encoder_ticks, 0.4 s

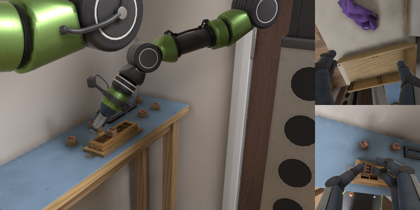R joints -53 -4 83 8 -38 108, 400 107 75, 61 -5 -79, 23 -94 23, 18, tips 0 -16 145, 12 24 146, -12 15 148. L joints 77 25 73 42 -99 90, 281 727 219, 4 2 -100, 94 -33 3, 126, tips 0 75 145, 12 -74 147, -12 -74 147. Torso joints 809. Base. Camera -194 788 484, 47 -80 -37, -86 -51 0
1440,1997,2991,2139,1614,3282,18,0,-16,145,12,24,146,-12,15,148,2920,2338,2876,2529,923,3069,126,0,75,145,12,-74,147,-12,-74,147,809,0,0,2048

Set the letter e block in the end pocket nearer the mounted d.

1437,1996,2975,2140,1617,3285,3,0,-10,143,12,24,147,-12,6,145,2920,2336,2879,2529,922,3070,126,0,75,145,12,-74,147,-12,-74,147,809,0,0,2048
